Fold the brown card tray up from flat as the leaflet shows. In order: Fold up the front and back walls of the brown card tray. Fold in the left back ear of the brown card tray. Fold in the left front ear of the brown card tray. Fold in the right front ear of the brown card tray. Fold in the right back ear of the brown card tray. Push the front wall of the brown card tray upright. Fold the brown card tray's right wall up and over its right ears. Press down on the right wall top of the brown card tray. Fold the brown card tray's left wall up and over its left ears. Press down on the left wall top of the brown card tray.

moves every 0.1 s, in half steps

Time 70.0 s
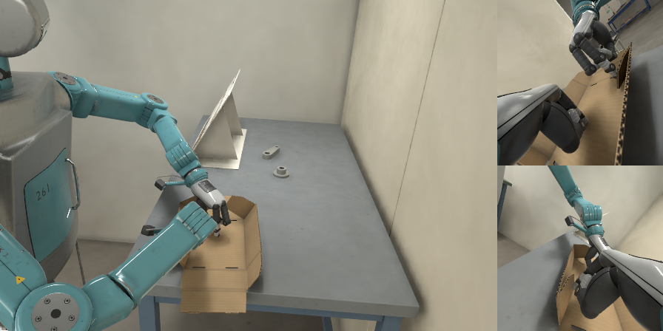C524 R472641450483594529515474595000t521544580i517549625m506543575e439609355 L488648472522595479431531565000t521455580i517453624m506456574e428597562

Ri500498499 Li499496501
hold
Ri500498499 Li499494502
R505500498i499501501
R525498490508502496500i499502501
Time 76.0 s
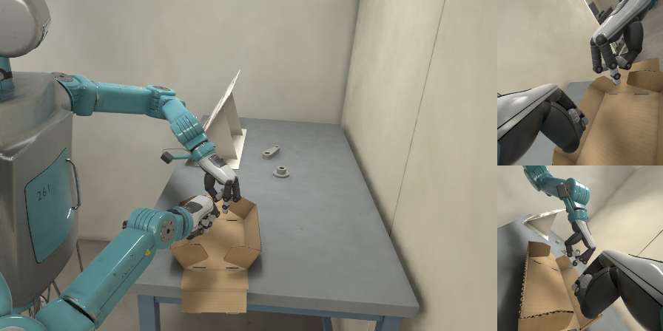C524 R482628447525585546545448573000t521544580i518546624m506543575e427614344 L492629472513599488417517553000t521455580i517452625m506456574e437588557

R434496517508500494500 L511496498507474515500
R436498518508498494500 L513498498507474515500
R441500522506498494500i500502501 L514500497507474515500
R448506526506500494500 L512500496507476515500
R455514531508500494500 L510498497507476515500
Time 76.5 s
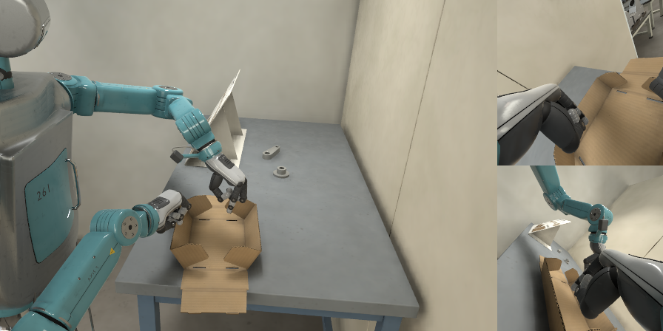C524 R466628452530581551541441569000t521544580i518547624m506543575e418623346 L495629471500600496406502533000t521455580i517452625m506456574e444586549

R459524536508498494500 L509498499507474515500
R464534542509498493500 L509500499507474515500
R469542546509500493500 L509500499509476516500
R478536539508500494500 L507500498506482513500
R489520519 L503500499502490505500
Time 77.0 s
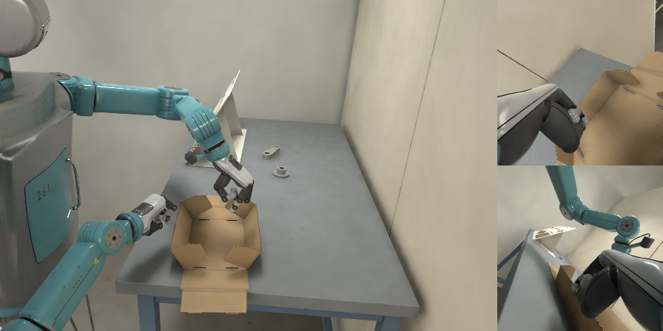C524 R457635463534575557537433565000t521544580i518548624m506543575e408635354 L497628471487599501402487512000t521455580i517452625m506456574e449584541

hold
R500500500 L500500500502500501500
hold
hold
hold
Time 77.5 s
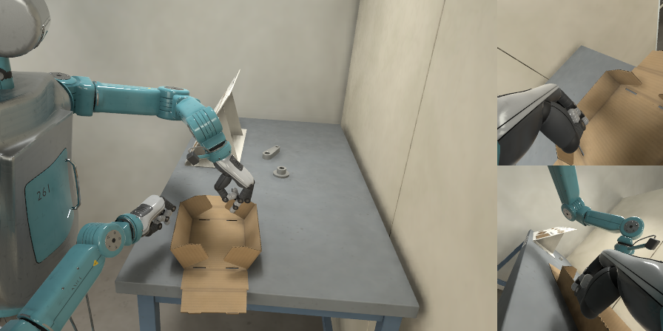C524 R457636464534574558537433564000t521544580i518548624m506543575e407635355 L497628471486599502402486510000t521455580i517452625m506456574e450583540

Lt499501510i498487503m500499505
Lt497514532i498460503m499488524
Lt496542540i501435491m498454539
Lt496570520i501439482m498424528
Lt498566495i503461482m499428506
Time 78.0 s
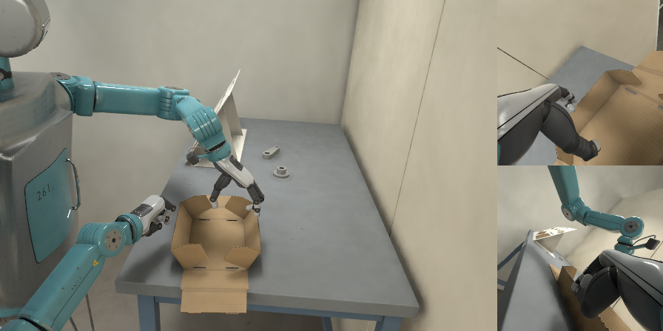C524 R457636464534574558537433564000t521544580i518548624m506543575e407635355 L497628471486599502402486511096t516509622i517383616m503397616e450583540

Lt498539486i504485491m500457493
Lt499516489i504492494
hold
Lt501503496
R500502500 L500504500
